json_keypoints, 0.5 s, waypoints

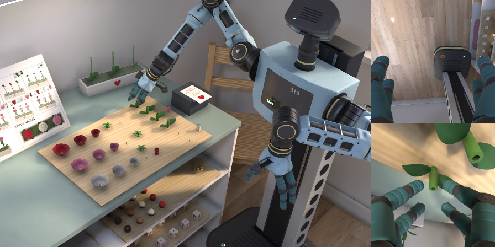R 304 -593 855, 35 -36 -87, 72 69 0, 24, tips 19 -20 130, 19 21 131, -19 20 131, -19 -20 131. L 447 233 1087, 0 0 -100, 0 -100 0, 112, tips 19 66 131, 19 -66 131, -19 -66 131, -19 66 131. Base. Camera 1291 760 2012, -55 -57 -61, -76 64 8
{"right": {"points": [262.2, -549.3, 958.7, 287.6, -607.9, 854.8, 319.5, -577.4, 854.8], "thumb": [18.6, -19.8, 130.4], "index": [18.6, 20.6, 130.9], "middle": [-18.6, 19.6, 130.7], "ring": [-18.6, -19.7, 130.6]}, "left": {"points": [447.3, 233.0, 1206.7, 447.0, 167.2, 1086.7, 447.0, 298.9, 1086.7], "thumb": [18.6, 66.1, 131.0], "index": [18.6, -66.1, 131.0], "middle": [-18.6, -66.1, 131.0], "ring": [-18.6, 66.1, 131.0]}, "base": [0.0, 0.0, 0.000]}

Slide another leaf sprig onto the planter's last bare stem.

{"right": {"points": [262.1, -549.5, 958.8, 291.3, -604.3, 854.8, 315.6, -581.1, 854.8], "thumb": [18.6, -14.6, 130.4], "index": [18.6, 14.1, 130.9], "middle": [-18.6, 13.2, 130.6], "ring": [-18.6, -13.2, 130.6]}, "left": {"points": [447.2, 233.0, 1206.8, 447.1, 167.1, 1086.8, 447.0, 298.8, 1086.8]}, "base": [0.0, -0.1, 0.000]}
